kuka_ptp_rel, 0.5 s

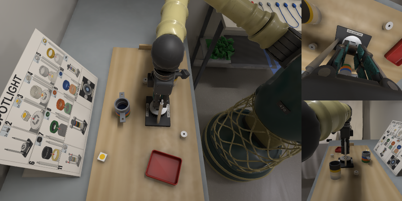R joints 120 47 74 106 -69 -90 -99, 702 -198 105, 0 1 -100, 43 90 1, 25. Torso joints 415. Camera 895 86 655, -25 -46 -85, -91 41 5

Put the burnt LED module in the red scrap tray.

PTP_REL {A1 5.55, A2 -3.96, A3 3.46, A4 -7.35, A5 5.84, A6 -7.55, A7 -0.16}
GRIP(13.7)
